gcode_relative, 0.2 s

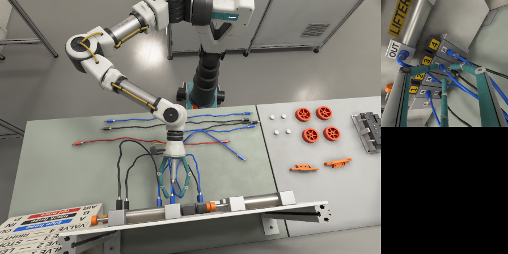R 751 -143 121, 91 4 -42, -42 -2 -91, 39, tips 0 -26 200, 21 12 200, -25 14 200. Base. Camera 797 -125 904, -38 3 -93, -6 100 6

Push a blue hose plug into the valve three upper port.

G91 G1 X-20.1 Y-8.8 Z14.0 A0.0 B0.0 C0.0 S39.2
M100 (middle) 2.8 -1.0 0.1
